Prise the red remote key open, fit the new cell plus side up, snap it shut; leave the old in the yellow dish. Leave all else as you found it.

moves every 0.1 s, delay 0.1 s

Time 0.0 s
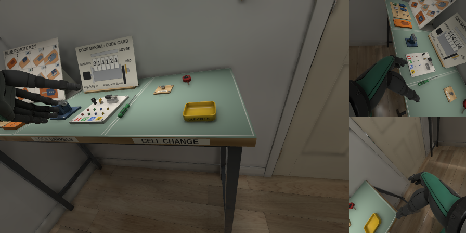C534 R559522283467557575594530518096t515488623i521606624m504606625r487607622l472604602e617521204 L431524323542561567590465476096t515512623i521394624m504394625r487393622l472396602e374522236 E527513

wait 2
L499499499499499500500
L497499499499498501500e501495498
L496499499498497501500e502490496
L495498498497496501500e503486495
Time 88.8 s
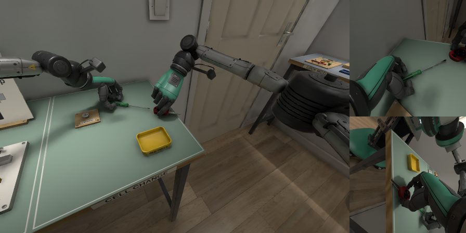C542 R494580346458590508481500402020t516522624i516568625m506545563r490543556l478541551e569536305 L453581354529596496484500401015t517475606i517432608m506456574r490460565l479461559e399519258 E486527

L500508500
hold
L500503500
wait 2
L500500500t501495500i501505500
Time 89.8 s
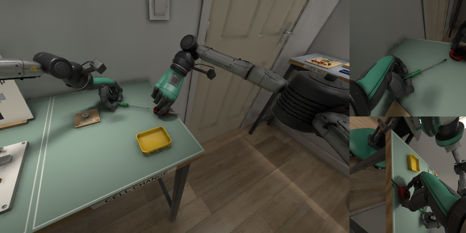C542 R494580346458590508481500402020t516522624i516568625m506545563r490543556l478541551e569536305 L453582354529596496484500401008t518470606i518438608m506456574r490460566l479461560e399520258 E486527

Lt500498500i501505500
Lt500497500i501505500
Lt500496500i501505500
Lt500497499i500504498l500500499
Lt500497498m500500498r500500499
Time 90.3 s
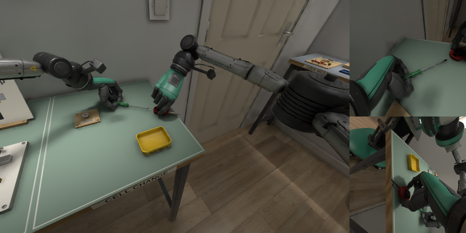C542 R494580346458590508481500402020t516522624i516568625m506545563r490543556l478541551e569536305 L453582354529596496484500401004t518468607i519442609m506456574r490460566l479461560e399520258 E486527

Lt500495498i501505497r500500498l500499498
Li501506497m500500497
Lt500494497i501507497m500500497r500500498l501499498
hold
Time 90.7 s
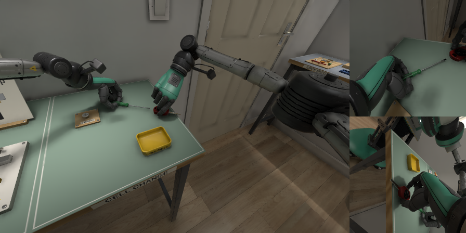C542 R494580346458590508481500402020t516522624i516568625m506545563r490543556l478541551e569536305 L453582354529596496484500401003t518467607i518443608m507456572r490460564l478460558e399520258 E486527

Lt500493496i501508496m500500498r499499498l500500498
hold
Lt501492496i502509496m500500499r500499498
L500500500
Lt501491495i502509495m500500499r500500499l502502499
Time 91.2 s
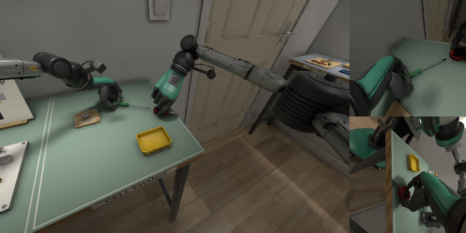C542 R494580346458590508481500402020t516522624i516568625m506545563r490543556l478541551e569536305 L453582354529596496484500401003t518467607i519443608m507456569r490459561l478460556e399520258 E486527

hold
hold
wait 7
R498501502
R495501503
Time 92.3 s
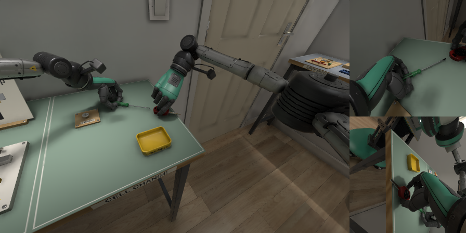C542 R494580346458590508481500402020t516522624i516568625m506545563r490543556l478541551e568536305 L453582354529596496484500401003t518467607i519443608m507456568r490459561l480462555e399519258 E486527

R493501504t501522495i502479494
R493501504
R493501503
R493501502
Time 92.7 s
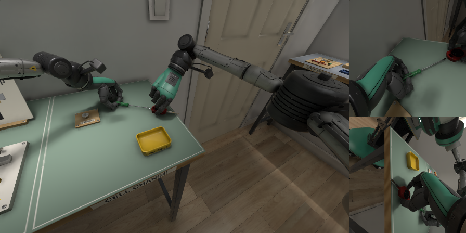C542 R492580347458591508481500402019t515522624i514569625m506545563r490543556l478541551e565536306 L453582354529596496484500401003t518467607i519443608m507456568r490459561l480462555e399519258 E486527

R492501502
R493501502
R495501501
hold
